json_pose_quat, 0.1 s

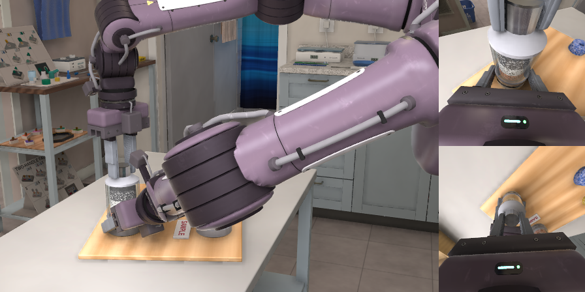R 645 -97 134, -1 1 -100, -37 -93 0, 31. L 642 -95 27, 69 -49 -53, -58 -82 0, 69. Base. Camera 183 788 463, 28 -92 -28, -96 -29 0
{"right": {"position": [0.645, -0.097, 0.134], "rotation": [0.002, -0.982, 0.189, 0.004], "gripper": 0.031}, "left": {"position": [0.642, -0.095, 0.027], "rotation": [0.148, 0.832, -0.264, 0.464], "gripper": 0.069}, "base": [0.000, 0.000, 0.000]}

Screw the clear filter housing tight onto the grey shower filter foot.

{"right": {"position": [0.646, -0.098, 0.133], "rotation": [-0.001, -0.911, 0.413, 0.001], "gripper": 0.023}, "left": {"position": [0.642, -0.095, 0.026], "rotation": [0.148, 0.833, -0.264, 0.463], "gripper": 0.062}}
